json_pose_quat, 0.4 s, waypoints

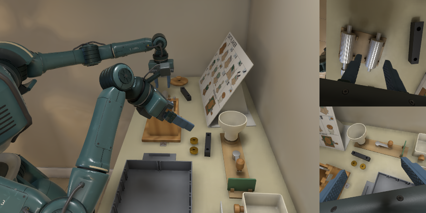R 575 -47 238, 67 23 -70, 31 -95 -1, 110. L 574 449 85, 0 0 -100, 98 -19 0, 45. Base. Camera 502 -615 618, 4 85 -52, 99 -9 -8
{"right": {"position": [0.575, -0.047, 0.238], "rotation": [0.065, -0.912, -0.144, -0.380], "gripper": 0.110}, "left": {"position": [0.574, 0.449, 0.085], "rotation": [0.001, -0.772, -0.636, -0.002], "gripper": 0.045}, "base": [0.000, 0.000, 0.000]}

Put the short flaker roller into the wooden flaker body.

{"left": {"position": [0.577, 0.444, 0.019], "rotation": [0.002, -0.776, -0.630, -0.007]}}
